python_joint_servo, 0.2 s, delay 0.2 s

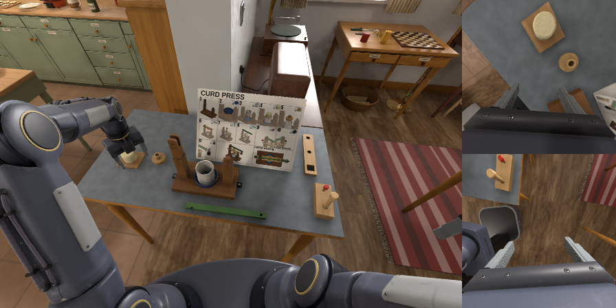R joints 36 -17 -24 101 -17 77 -59, 139 -519 282, 0 0 -100, 0 -100 0, 103. L joints -5 38 -18 81 -10 60 33, 536 297 131, 0 0 -100, 61 -79 0, 81. Torso joints 502. Base. Head -6 50. Camera 48 -9 711, 63 -7 -77, -11 -99 0
right.servo_j([0.626, -0.294, -0.423, 1.767, -0.299, 1.342, -1.025])
right.gripper.move(0.103)
left.servo_j([-0.088, 0.659, -0.322, 1.407, -0.170, 1.051, 0.571])
left.gripper.move(0.081)
torso.move(0.502)
base.move(0.000, 0.000, 0.000)
head.move(-0.105, 0.881)

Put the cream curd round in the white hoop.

right.servo_j([0.626, -0.295, -0.423, 1.767, -0.300, 1.342, -1.025])
left.servo_j([0.082, 0.918, -0.297, 0.905, -0.107, 1.252, 0.460])
